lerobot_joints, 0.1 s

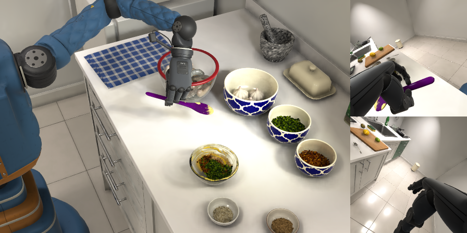R joints 128 12 -75 105 -94 105 -89, 432 16 268, 0 0 -100, 100 0 0, 96, tips 17 -13 122, 29 106 124, 6 107 125, -18 107 121. L joints 73 121 -62 98 135 -72 -34, 302 577 138, -10 -23 -97, -96 28 3, 3, tips 16 -32 108, 25 -57 109, 6 -45 64, -13 -42 57. Torso joints 281. Camera 1191 163 1003, -65 32 -69, 44 90 0
{"right_j1.pos": 128.0, "right_j2.pos": 12.3, "right_j3.pos": -74.6, "right_j4.pos": 105.0, "right_j5.pos": -93.8, "right_j6.pos": 105.2, "right_j7.pos": -88.8, "right_grip.pos": 100, "right_thumb_x.pos": 16.8, "right_thumb_y.pos": -12.7, "right_thumb_z.pos": 121.9, "right_index_x.pos": 29.1, "right_index_y.pos": 105.9, "right_index_z.pos": 123.5, "right_middle_x.pos": 5.6, "right_middle_y.pos": 107.0, "right_middle_z.pos": 124.6, "right_ring_x.pos": -18.0, "right_ring_y.pos": 106.8, "right_ring_z.pos": 121.1, "left_j1.pos": 72.9, "left_j2.pos": 121.3, "left_j3.pos": -61.6, "left_j4.pos": 98.4, "left_j5.pos": 135.1, "left_j6.pos": -72.4, "left_j7.pos": -33.9, "left_grip.pos": 3, "left_thumb_x.pos": 16.1, "left_thumb_y.pos": -31.8, "left_thumb_z.pos": 107.6, "left_index_x.pos": 24.8, "left_index_y.pos": -56.8, "left_index_z.pos": 108.9, "left_middle_x.pos": 5.6, "left_middle_y.pos": -45.1, "left_middle_z.pos": 63.7, "left_ring_x.pos": -13.5, "left_ring_y.pos": -42.1, "left_ring_z.pos": 56.9, "t1.pos": 281.4}

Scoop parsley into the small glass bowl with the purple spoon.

{"right_j1.pos": 128.0, "right_j2.pos": 12.3, "right_j3.pos": -74.6, "right_j4.pos": 105.0, "right_j5.pos": -93.7, "right_j6.pos": 105.2, "right_j7.pos": -88.8, "right_grip.pos": 100, "right_thumb_x.pos": 16.8, "right_thumb_y.pos": -12.7, "right_thumb_z.pos": 121.9, "right_index_x.pos": 29.1, "right_index_y.pos": 105.9, "right_index_z.pos": 123.5, "right_middle_x.pos": 5.6, "right_middle_y.pos": 107.0, "right_middle_z.pos": 124.6, "right_ring_x.pos": -18.0, "right_ring_y.pos": 106.8, "right_ring_z.pos": 121.1, "left_j1.pos": 68.7, "left_j2.pos": 117.4, "left_j3.pos": -57.0, "left_j4.pos": 93.1, "left_j5.pos": 133.0, "left_j6.pos": -70.9, "left_j7.pos": -25.2, "left_grip.pos": 0, "left_thumb_x.pos": 19.2, "left_thumb_y.pos": -40.9, "left_thumb_z.pos": 103.4, "left_index_x.pos": 23.9, "left_index_y.pos": -48.3, "left_index_z.pos": 104.2, "left_middle_x.pos": 5.6, "left_middle_y.pos": -45.2, "left_middle_z.pos": 63.6, "left_ring_x.pos": -13.3, "left_ring_y.pos": -41.4, "left_ring_z.pos": 57.2, "t1.pos": 281.4}
